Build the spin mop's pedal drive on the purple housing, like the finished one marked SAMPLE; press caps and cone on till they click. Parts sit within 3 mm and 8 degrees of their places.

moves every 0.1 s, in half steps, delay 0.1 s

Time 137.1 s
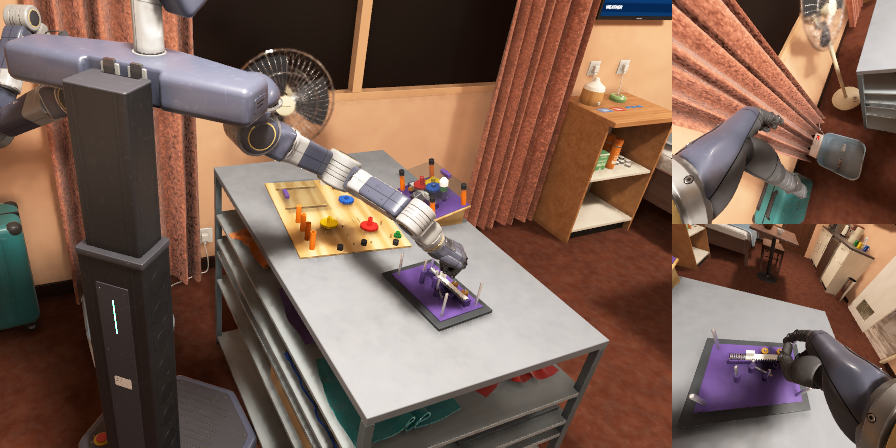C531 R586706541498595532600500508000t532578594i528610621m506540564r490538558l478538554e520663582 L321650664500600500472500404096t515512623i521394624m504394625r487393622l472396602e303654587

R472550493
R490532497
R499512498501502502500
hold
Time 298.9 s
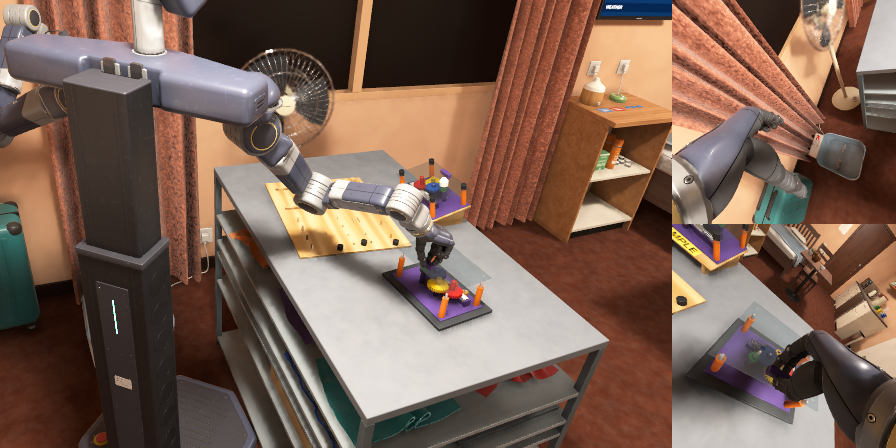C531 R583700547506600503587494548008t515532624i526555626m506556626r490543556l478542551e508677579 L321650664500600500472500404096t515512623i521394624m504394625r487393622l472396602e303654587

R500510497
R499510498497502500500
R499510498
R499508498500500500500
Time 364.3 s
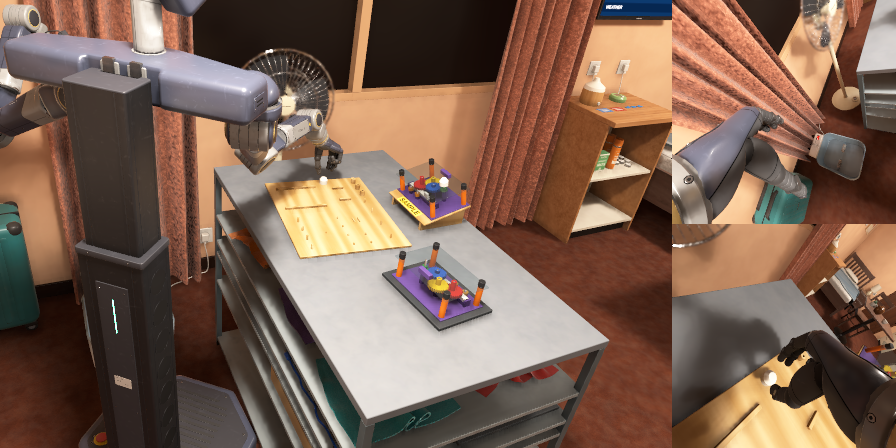C531 R517717697499600500569500573038t515520624i523573626m507573626r490540566l479539559e467665606 L321650664500600500472500404096t515512623i521394624m504394625r487393622l472396602e303654587

R501548494
R500532497
R500516497
R500504497
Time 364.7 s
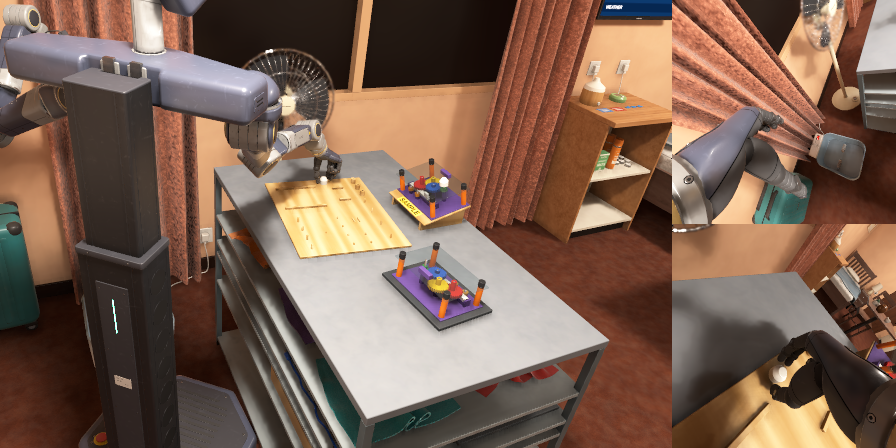C531 R516724697499600500569500573038t515520624i523573626m507573626r490540566l479539559e469666605 L321650664500600500472500404096t515512623i521394624m504394625r487393622l472396602e303654587

hold
R502500496499500498500
hold
hold
Rt500505500i500495500m500495500
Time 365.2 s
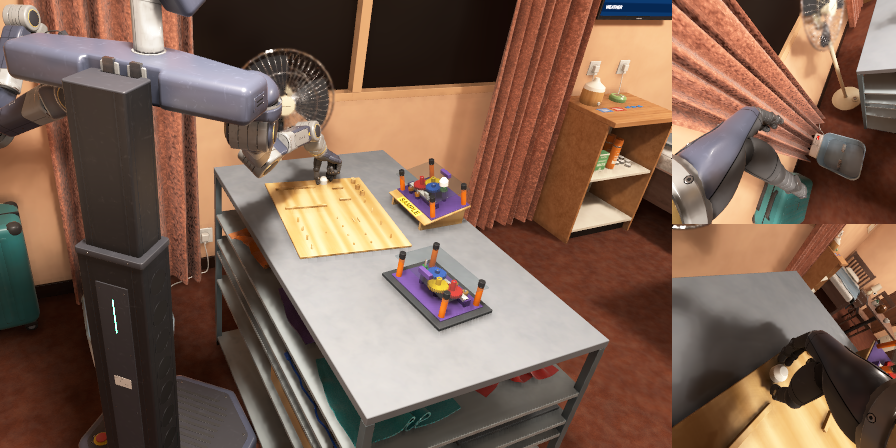C531 R517725697500600500569500572038t515520624i523573626m507573626r490540566l479539559e469666605 L321650664500600500472500404096t515512623i521394624m504394625r487393622l472396602e303654587

Ri500494500
Rt500505500i500494500m500494500
R500498497t500504500i500494500m500494500
Rt500504500i500494500m500494500
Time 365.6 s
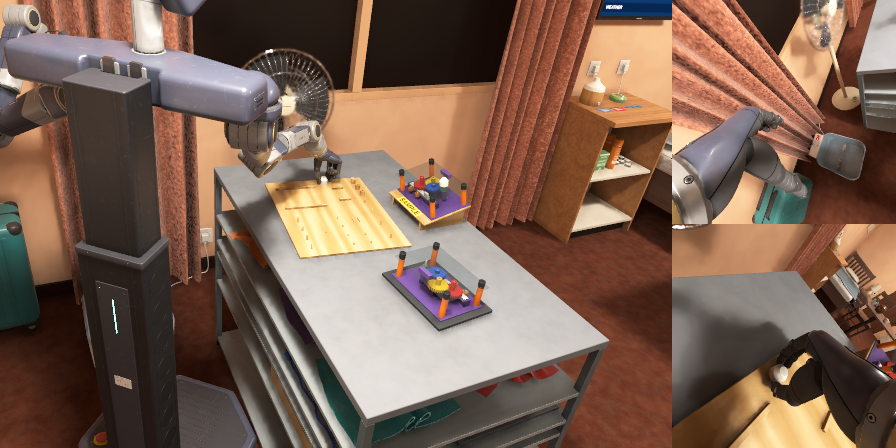C531 R517725697500600500569500572026t515526624i523567626m507567626r490540566l479539559e469666605 L321650664500600500472500404096t515512623i521394624m504394625r487393622l472396602e303654587

Rt500504500m500494500
Rt500499500i500499499m500494500
Rt501506499i500495499m500497499
Rt502517495i499491497m499494496r500500498l500500498
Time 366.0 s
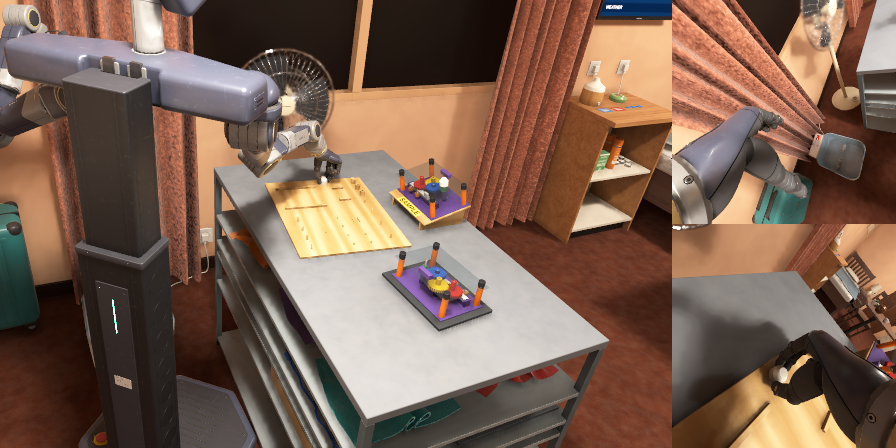C531 R517725697500600500569500572023t515525625i524564626m507562626r490540566l479539559e469666605 L321650664500600500472500404096t515512623i521394624m504394625r487393622l472396602e303654587

Rt502522494i499490497m499494496r500500497
Rt502519495i498490497l501500497
Rt502519494i498488496m500492497r500500497
Rr500500497l501500498
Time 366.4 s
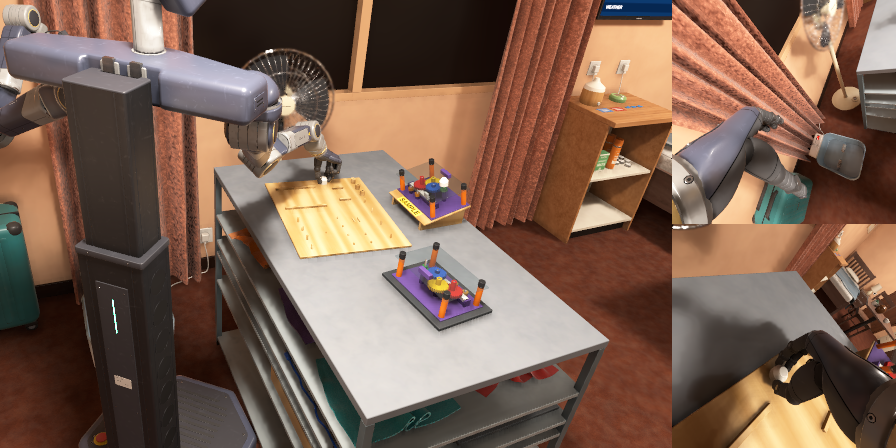C531 R517725697500600500569500573019t514528624i524563626m506562625r491540563l479540557e469666605 L321650664500600500472500404096t515512623i521394624m504394625r487393622l472396602e303654587

Rt503519494i498487496l500500498
Rt503520494r499500497l500500498
R502494496l500500498
R505470489t503521493m500491496r500501497l500501498
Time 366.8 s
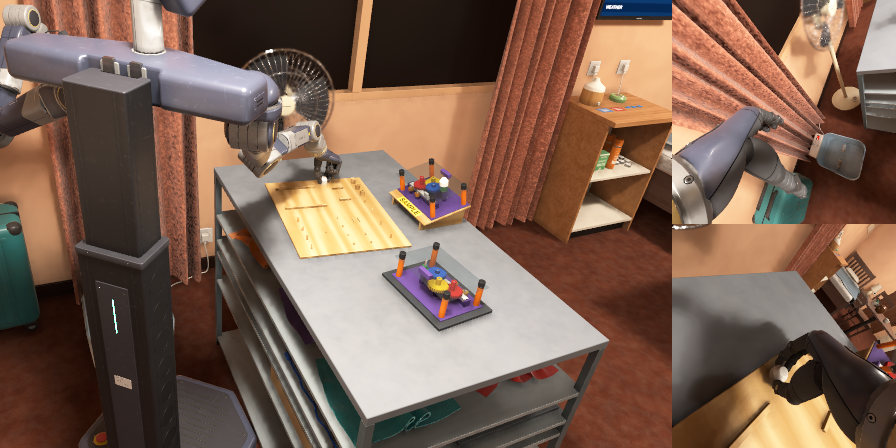C531 R517724697500600500569500573019t514528624i524563626m506561625r490540560l479540554e469666605 L321650664500600500472500404096t515512623i521394624m504394625r487393622l472396602e303654587

R511448477501504502500i497486495l500501498
R525450447501508502500t503522493r500501498l500501498e471520481
R540466419500512500500t504523492i497485495m499490496r499501499e472534469
R549478404500514500500t504525491m499489495l500501499e480538463
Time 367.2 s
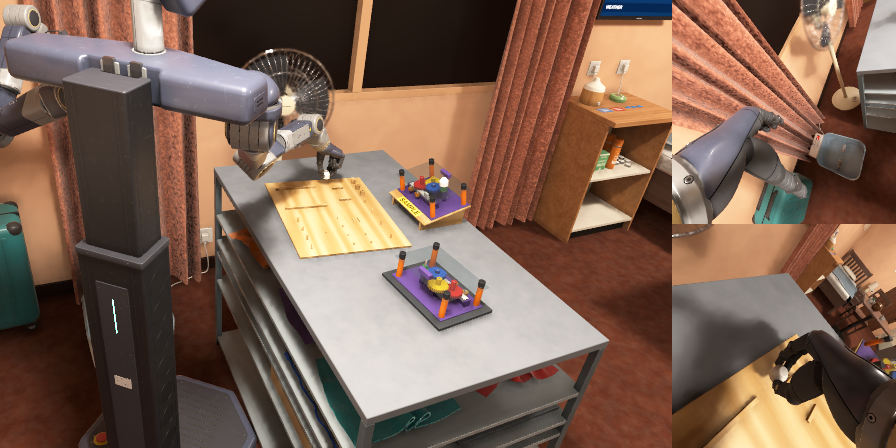C531 R520716689500600500572500570019t514528624i524563626m507561625r490541557l479541552e463671601 L321650664500600500472500404096t515512623i521394624m504394625r487393622l472396602e303654587

R551482403500514500500r500502499
R551486401500514500500i498484494
R549486402498514501500
R549484402498514501500
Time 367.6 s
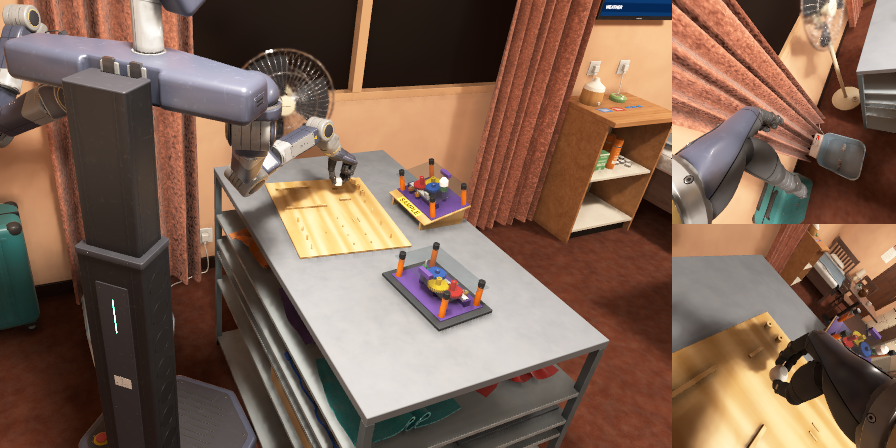C531 R532711666500600501579499561018t514529624i525563626m506561625r490543556l478542551e462679592 L321650664500600500472500404096t515512623i521394624m504394625r487393622l472396602e303654587

R551484403498514501500
R551486403498514501500
R549484402500514500500
R549484402500514500500e507512482
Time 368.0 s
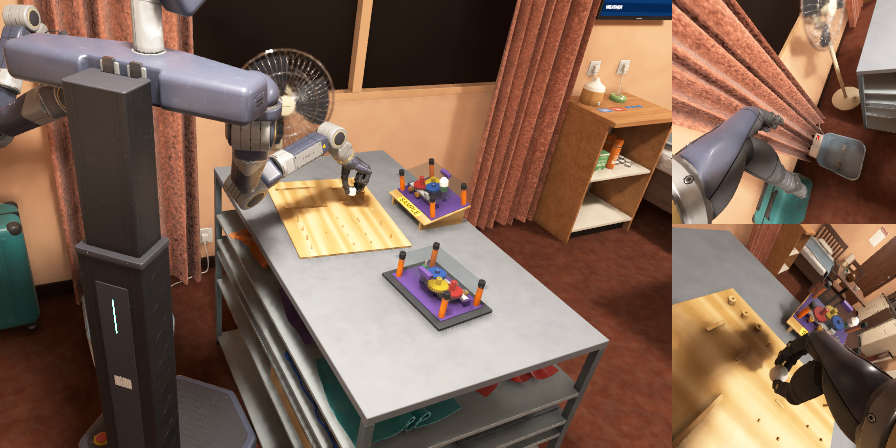C531 R543708645500600501585500552018t514529624i525562626m506561625r490543556l478542551e463684586 L321650664500600500472500404096t515512623i521394624m504394625r487393622l472396602e303654587

R551484403500514500500
R549486404498514501500
R549486402497514500500
R549484402500514500500
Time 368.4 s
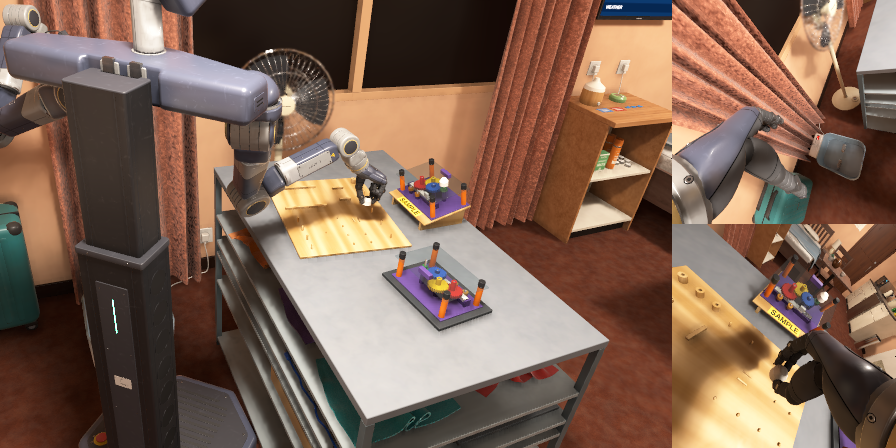C531 R552705627500600500590500544018t514529624i525562626m506561625r490543556l478542551e466685583 L321650664500600500472500404096t515512623i521394624m504394625r487393622l472396602e303654587

R548484403500514500500
R549484404500514500500
R551484403500514500500t505525491i496484494
R551484403500514500500e537492513
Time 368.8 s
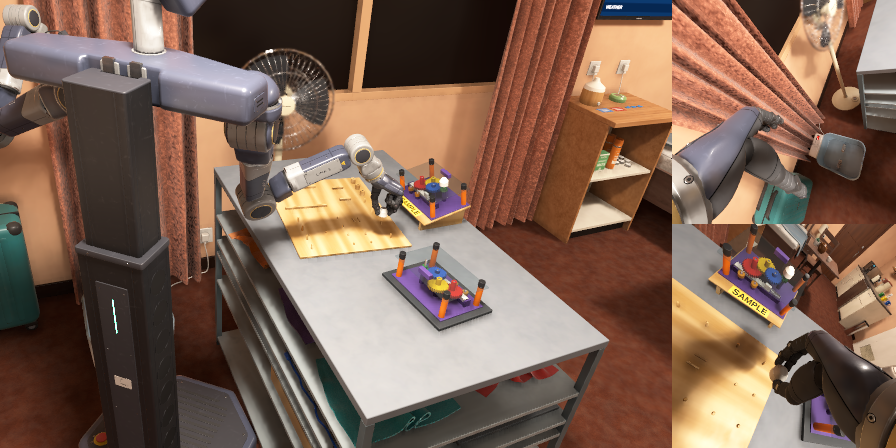C531 R562702606500600500594500534018t514529624i525562626m506561625r490543556l478542551e473686582 L321650664500600500472500404096t515512623i521394624m504394625r487393622l472396602e303654587

R548486403500514500500e541488515
R548486403500514500500
R549484402499514498500
R548484403497514500500
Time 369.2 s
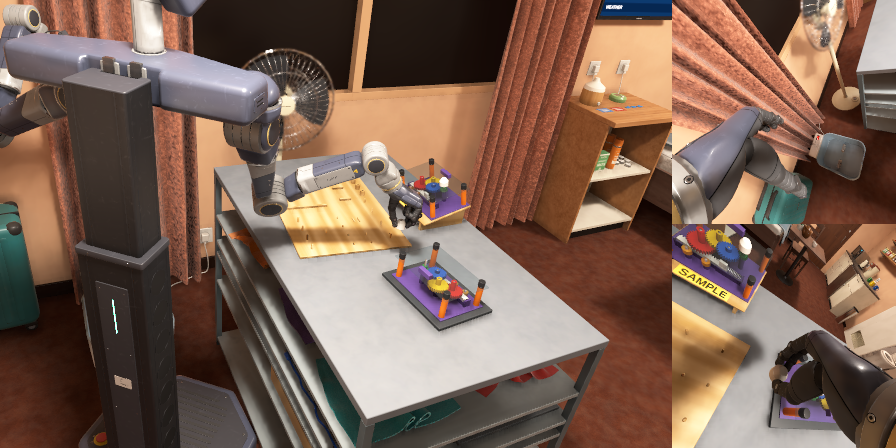C531 R574698583500600500597500523018t515529624i524563626m506561625r490543556l478542551e483683585 L321650664500600500472500404096t515512623i521394624m504394625r487393622l472396602e303654587

R549486404500514500500
R547494408500514500500
R542504415500514500500
R526522444
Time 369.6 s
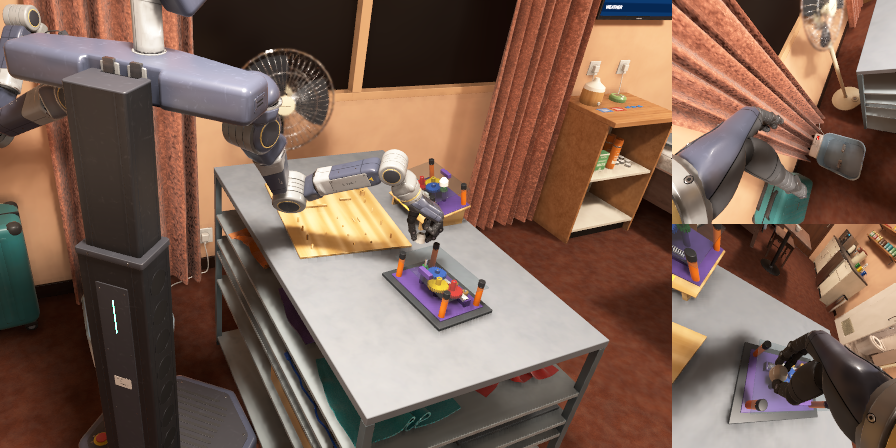C531 R583696565500600500599500514018t515529624i524563626m506561625r490543556l478542551e496679584 L321650664500600500472500404096t515512623i521394624m504394625r487393622l472396602e303654587

R511536475499504498500
R502526493
hold
R499500498
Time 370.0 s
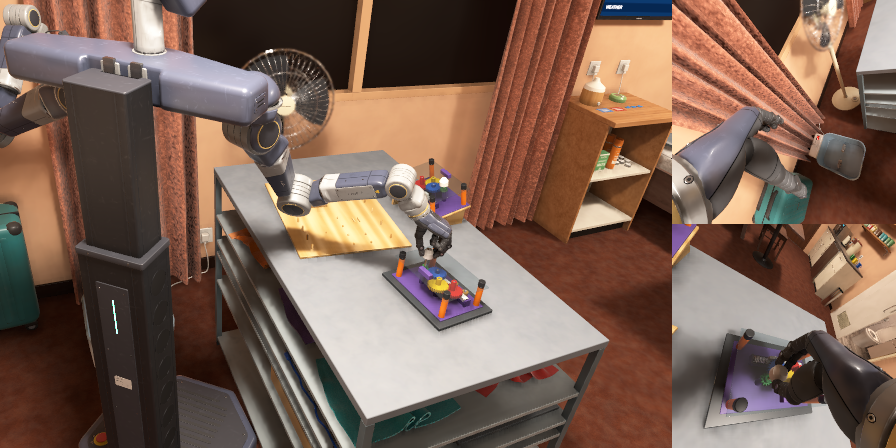C531 R586702560500600500599500511018t515529624i524563626m506561625r490543556l478542551e496681582 L321650664500600500472500404096t515512623i521394624m504394625r487393622l472396602e303654587

hold
hold
hold
hold
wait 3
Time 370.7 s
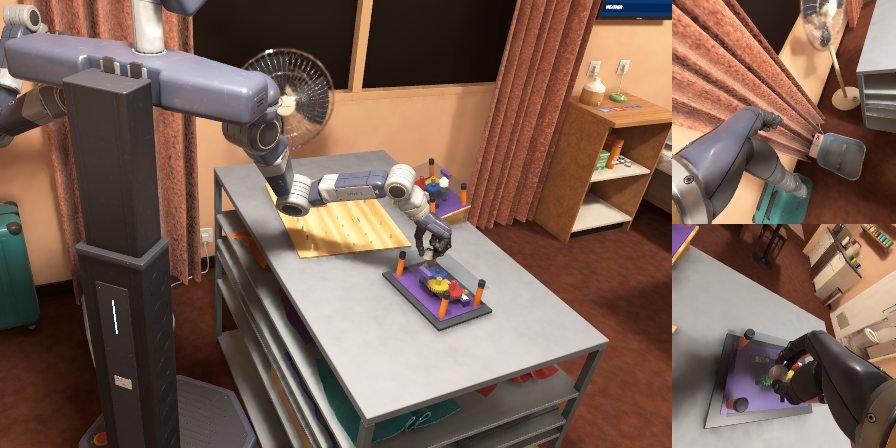C531 R586702560500600500599500511018t515529624i524563626m506561625r490543556l478542551e495681582 L321650664500600500472500404096t515512623i521394624m504394625r487393622l472396602e303654587

hold
hold
R499500498
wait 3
R499504498
R498508497
R499510496i497483494m499490496
R500512497e498500504
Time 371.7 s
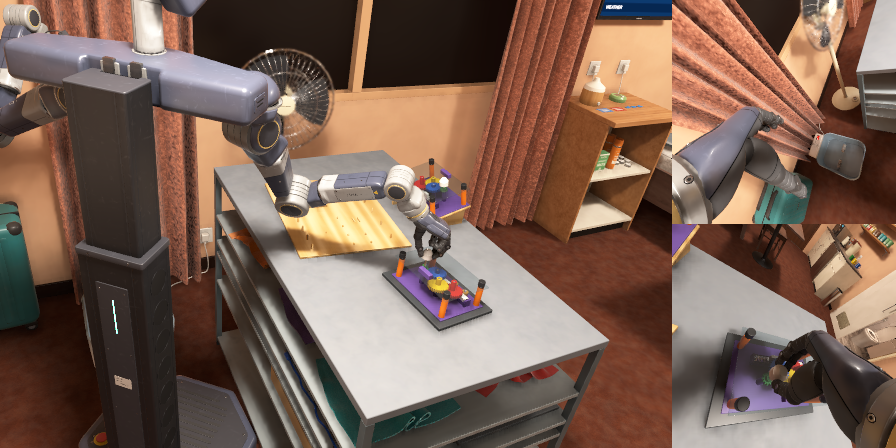C531 R585703560500600500599500511018t515529624i524563626m506561625r490543556l478542551e495682581 L321650664500600500472500404096t515512623i521394624m504394625r487393622l472396602e303654587

R500512497
R500510500
R499510498
R499510498
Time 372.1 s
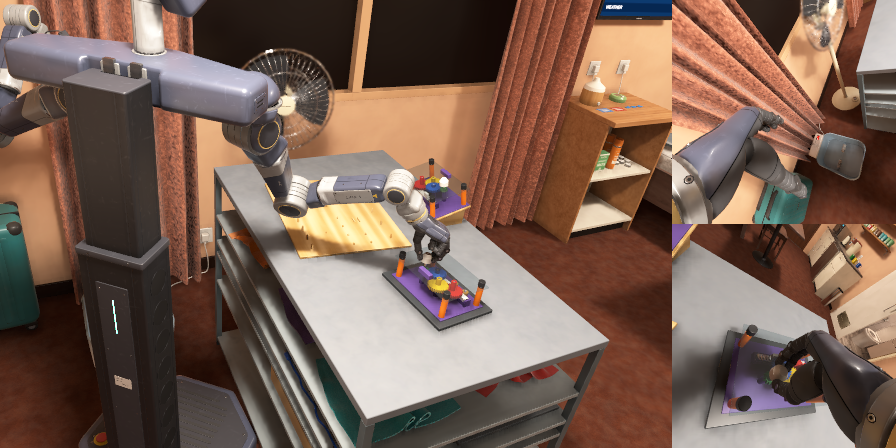C531 R585706560500600499599500511018t515529624i524563626m506561625r490543556l478542551e494682582 L321650664500600500472500404096t515512623i521394624m504394625r487393622l472396602e303654587

R502510499
R502510499
R499512498
R499516498
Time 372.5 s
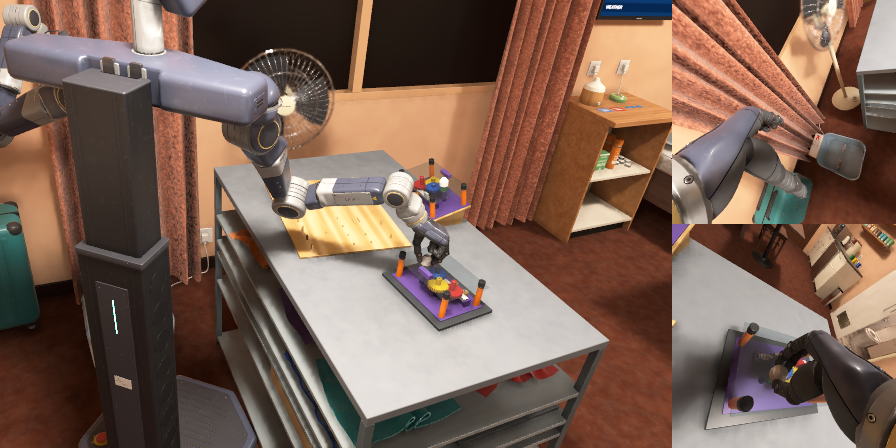C531 R585707560501600500599499511018t515529624i524563626m506561625r490543556l478542551e493683581 L321650664500600500472500404096t515512623i521394624m504394625r487393622l472396602e303654587

R500520500
R500524500
R499528498
R500532500t502525491i497486495m500489495
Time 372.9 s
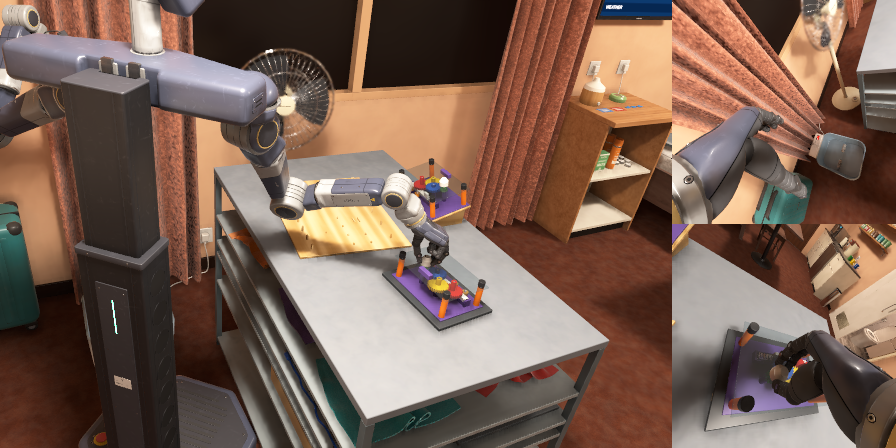C531 R585708560502600500599498510018t515529624i524562626m505561625r490543556l478542551e492683581 L320650664500600500472500404096t515512623i521394624m504394625r487393622l472396602e303654587

R504504499501500502500
R502502499500500503500
hold
hold
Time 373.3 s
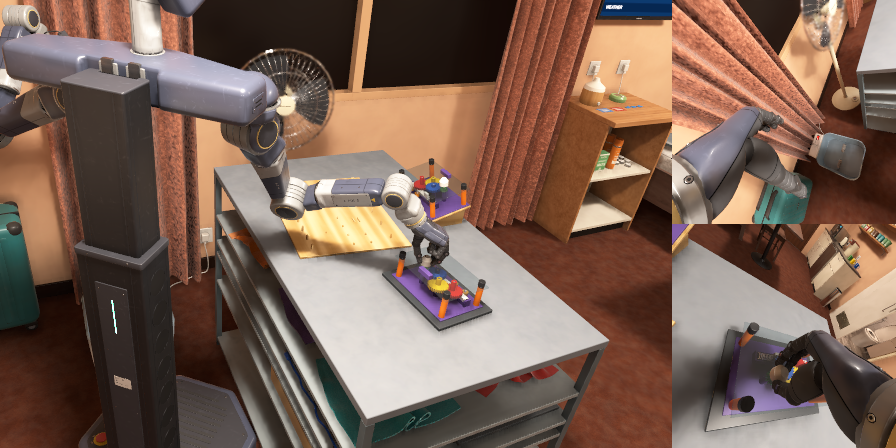C531 R586708560502600500599498510018t515528624i524562625m505560624r490543556l478542551e492683581 L321650664500600500472500404096t515512623i521394624m504394625r487393622l472396602e303654587

hold
R502504499
R502504499500498503500
R499502498
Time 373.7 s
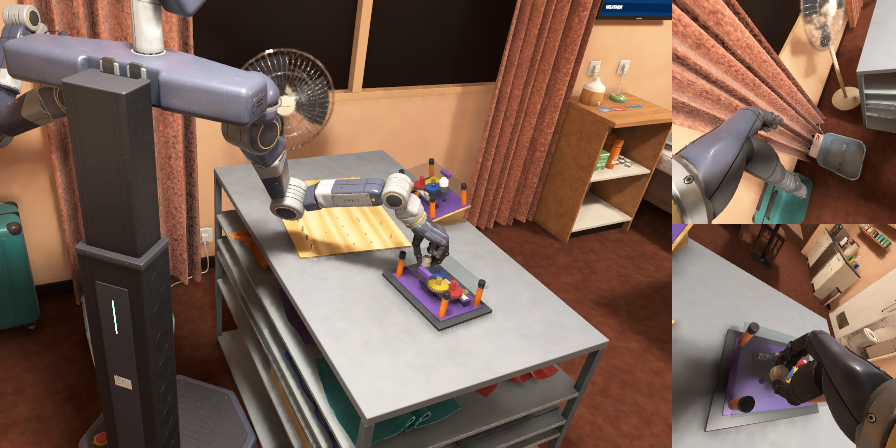C531 R586708560502600500599498510018t515528624i524562625m505560625r490543556l478542551e493683581 L321650664500600500472500404096t515512623i521394624m504394625r487393622l472396602e303654587

R499498498
R499498498501500502500
hold
hold
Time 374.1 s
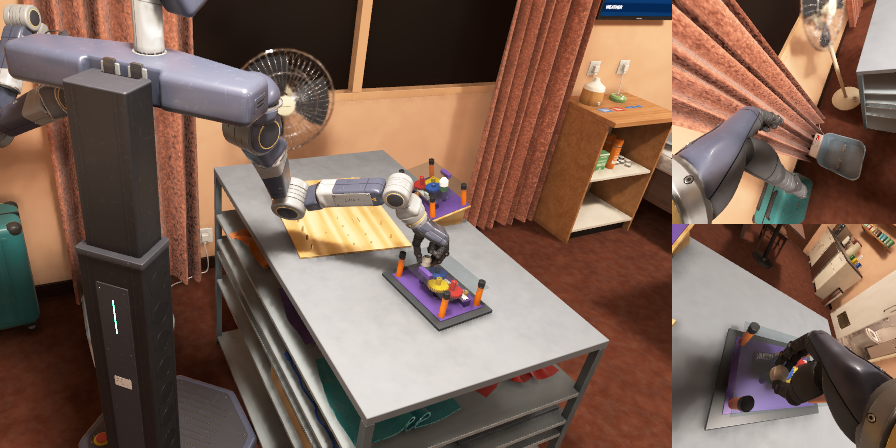C531 R585707560501600500599499511018t515528624i524562625m505561625r490543556l478542551e493683581 L321650664500600500472500404096t515512623i521394624m504394625r487393622l472396602e303654587

Rt502515496i499492498m500494498
Rt500501500i500499500m500499500
Rt500499500i500501500m500501500
Rt500498500i499502500m500503500
Rt500497500i499503500m500504500
Rt500494500i500508500m500508500r500499502l500499501
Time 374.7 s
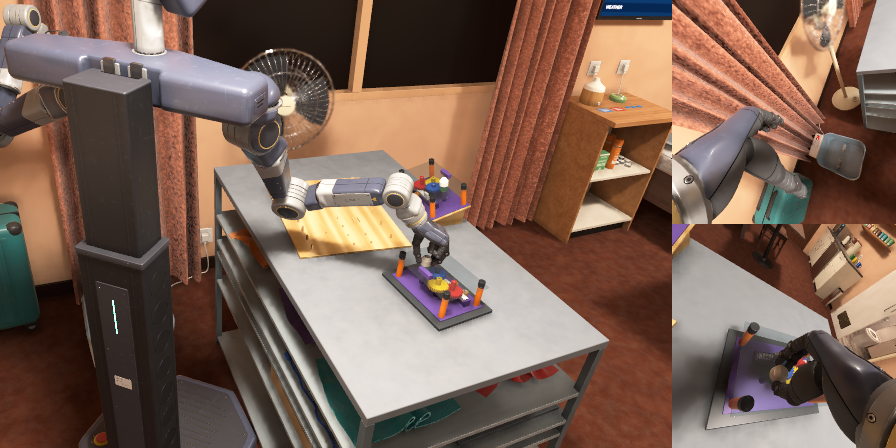C531 R585707560500600500599500511023t515526624i524565626m505563625r490543556l478542551e493683581 L321650664500600500472500404096t515512623i521394624m504394625r487393622l472396602e303654587

Rt500496500i500507499m501508500r500500504l501498503
Rt500498500i500504499m501505500r500499503l501498505
Rr500498506l500499503
hold
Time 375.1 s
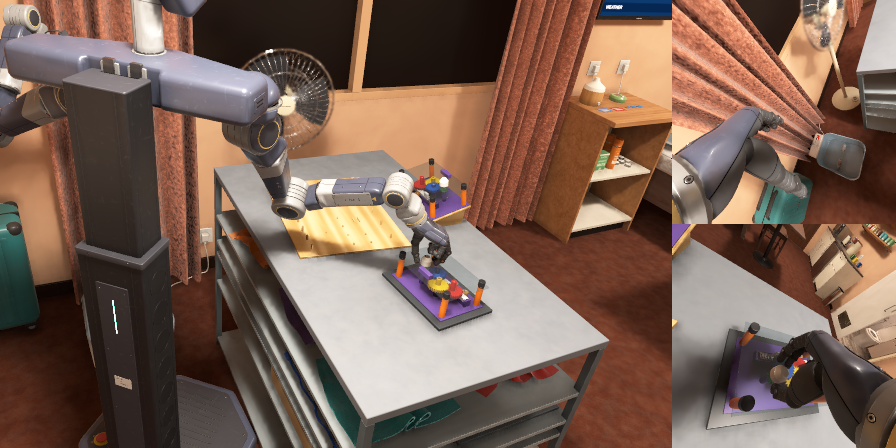C531 R585707560500600500599500511035t515522624i524571625m506571625r490542560l479540555e493683581 L321650664500600500472500404096t515512623i521394624m504394625r487393622l472396602e303654587

Rr500499505l500500502
Rr500500502
Rr500500502
Rl500500502
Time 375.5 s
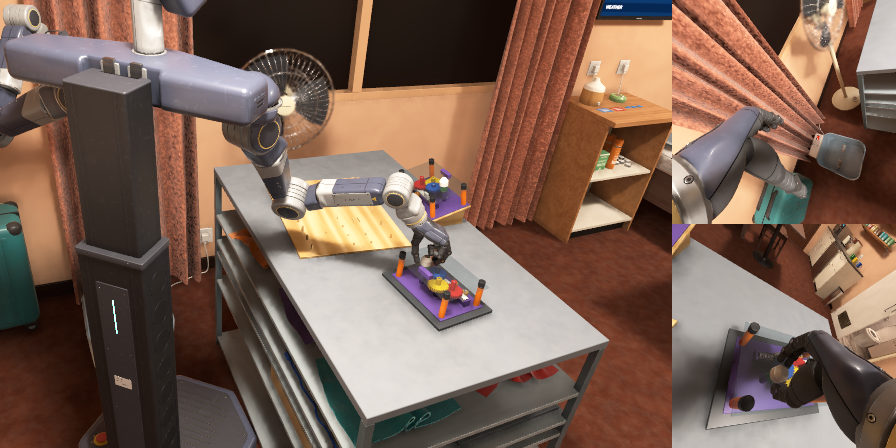C531 R585707560500600500599500511035t515522624i524571625m506571625r490540566l478539558e493683581 L321650664500600500472500404096t515512623i521394624m504394625r487393622l472396602e303654587

hold
R500488497t500492500i500508500m500509500
R500462497t500488500i500513500m500513500l501500501
R491438494
R476426488
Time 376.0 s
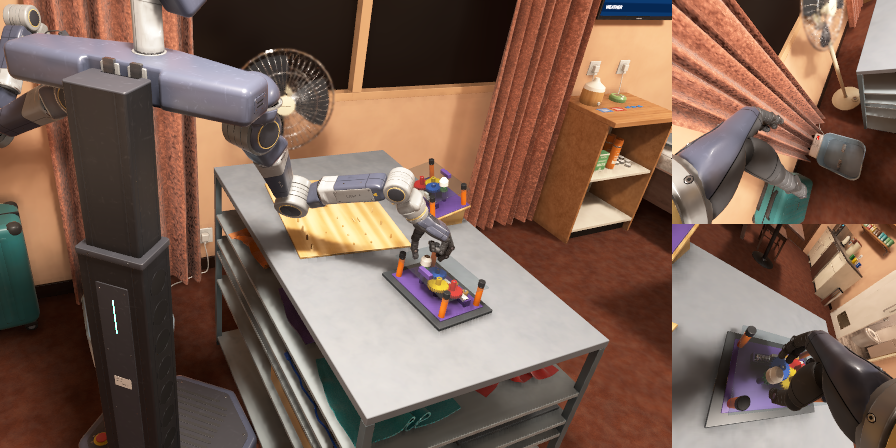C531 R585700560501600500599499511056t514512624i524583625m506583625r490540566l479539559e496681582 L321650664500600500472500404096t515512623i521394624m504394625r487393622l472396602e303654587

R455432476
R436448467
R427466462e486508498
R426476460
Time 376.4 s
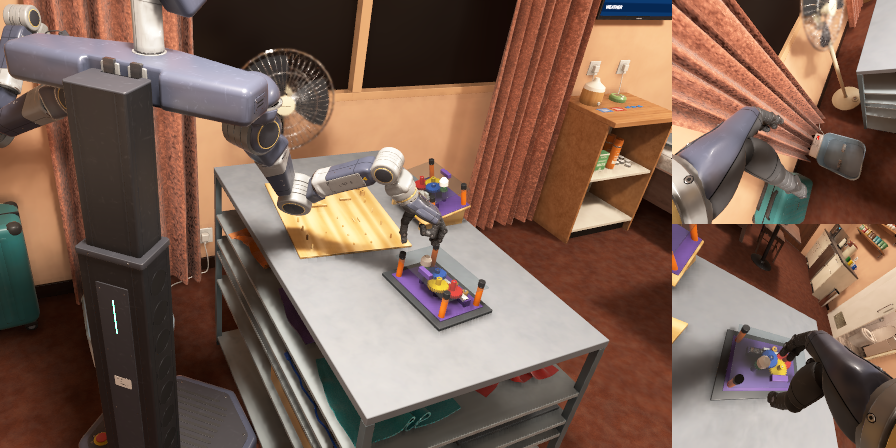C531 R572688553501600500599499511059t514510624i524584625m506584625r490540566l479539559e495681583 L321650664500600500472500404096t515512623i521394624m504394625r487393622l472396602e303654587

R435480466
R451486474
R470492482
R486498491
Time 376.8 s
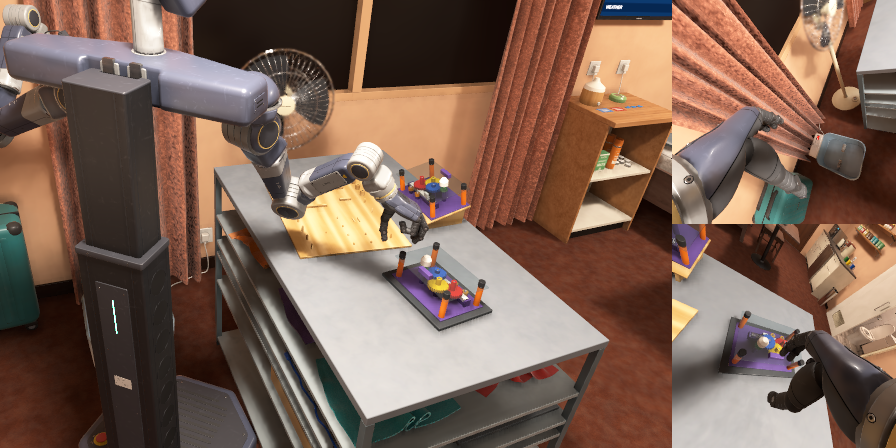C531 R561685548501600500599499511059t514510624i524584625m506584625r490540566l479539559e493683581 L321650664500600500472500404096t515512623i521394624m504394625r487393622l472396602e303654587

hold
hold
hold
hold
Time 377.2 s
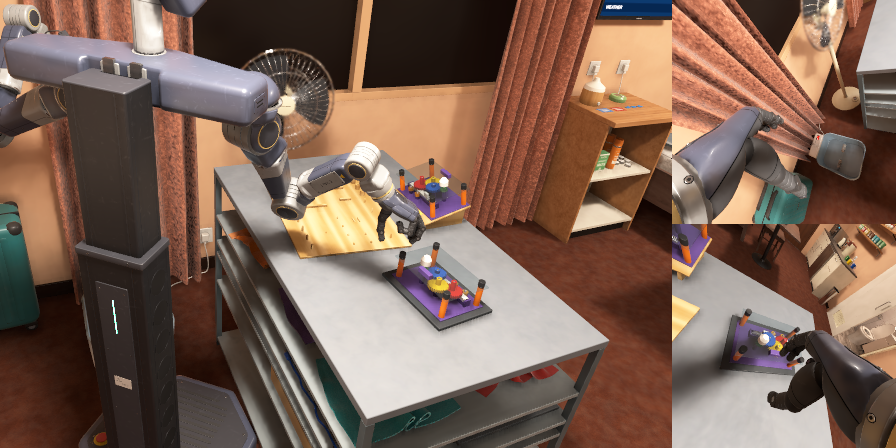C531 R561685548500600500599500511059t514510624i524584625m506584625r490540566l479539559e493683581 L321650664500600500472500404096t515512623i521394624m504394625r487393622l472396602e303654587

hold
hold
hold
hold
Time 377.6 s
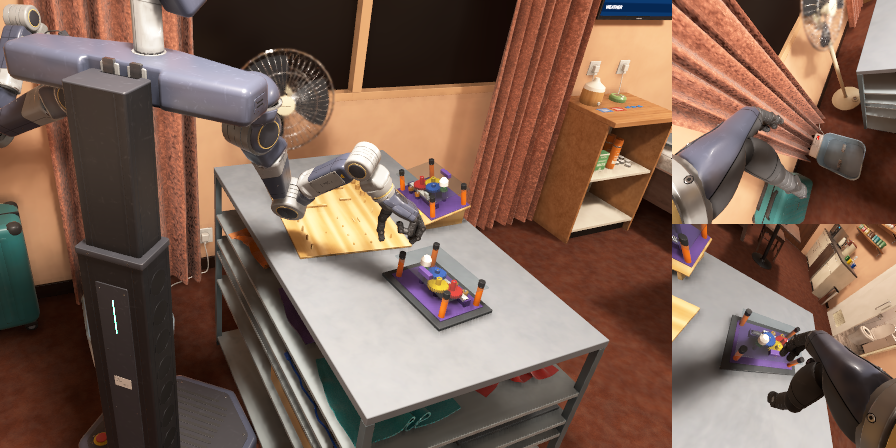C531 R561685548500600500599500511059t514510624i524584625m506584625r490540566l479539559e493683581 L321650664500600500472500404096t515512623i521394624m504394625r487393622l472396602e303654587

done
